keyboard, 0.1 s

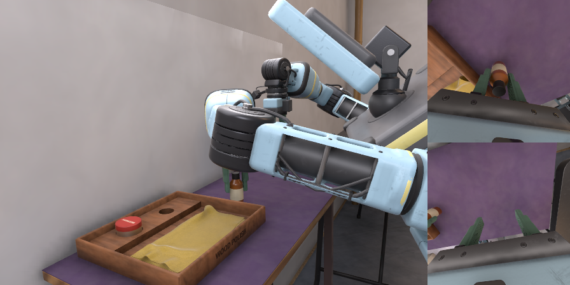R 198 176 1034, 0 100 0, 55 0 83, 70. L 43 274 827, 0 100 -1, 99 0 15, 37. Base. Camera 327, -1 18 98, 100 6 0

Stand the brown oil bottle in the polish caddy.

L> d1 f1 x37
